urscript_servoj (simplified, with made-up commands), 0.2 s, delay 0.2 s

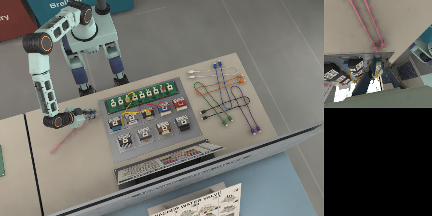R joints 40 57 20 84 11 72 -142, 474 -93 49, -23 61 -76, -93 -36 0, 16. Torso joints 389. Base. Camera 1106 17 1550, -33 16 -93, 34 94 3
servoj([0.7035, 0.9937, 0.3467, 1.4583, 0.1936, 1.2519, -2.4751])
rq_move(225)
set_torso([0.389])
set_base([0.000, 0.000, 0.0000])

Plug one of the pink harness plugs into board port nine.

servoj([0.7015, 1.0095, 0.3459, 1.4598, 0.1909, 1.2361, -2.4791])
